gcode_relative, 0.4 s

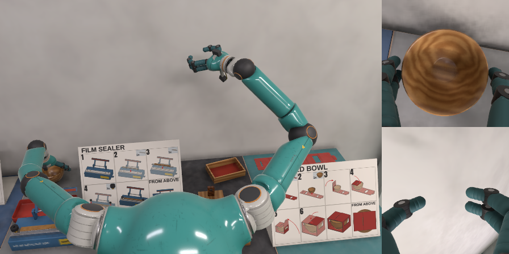R 598 -137 618, 82 57 -6, -56 78 -30, 56, tips 0 -37 135, 12 36 136, -12 36 136. L 676 559 52, 43 6 -90, 13 -99 0, 126, tips 0 75 145, 12 -74 147, -12 -74 147. Base. Camera -620 -9 1094, 83 -6 -55, -10 -100 -3

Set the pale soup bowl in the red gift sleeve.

T1 G91 G1 X0.0 Y0.0 Z0.0 A0.0 B0.0 C0.0 S56.2
T2 G91 G1 X0.0 Y0.0 Z0.0 A0.0 B0.0 C0.0 S103.9
T2 M100 (thumb) 0.0 -14.5 0.4
T2 M100 (index) 0.0 15.8 0.5
T2 M100 (middle) 0.0 15.8 0.5
